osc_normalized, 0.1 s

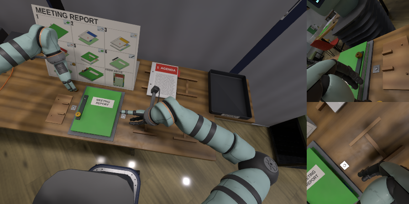R 397 -78 117, 0 94 -34, 0 -34 -94, 81, tips 13 -10 103, 18 89 104, 3 90 105. L 515 199 71, 0 0 -100, 75 66 0, 31, tips 13 -18 104, 18 -61 105, 3 -62 105. Base. Camera 212 -136 679, 43 -5 -90, 12 -99 12

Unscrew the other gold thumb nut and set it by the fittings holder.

[0.001, -0.002, 0.000, 0.000, 0.000, 0.000, -1.00, 0.000, 0.000, 0.000, 0.000, 0.000, 0.000, 0.000, 0.000, 0.000, -0.036, -0.023, -0.004, -0.009, 0.001, -0.283, 0.22, 0.000, 0.000, 0.000, 0.000, 0.000, 0.000, 0.000, 0.000, 0.000, 0.000, 0.000, 0.000]
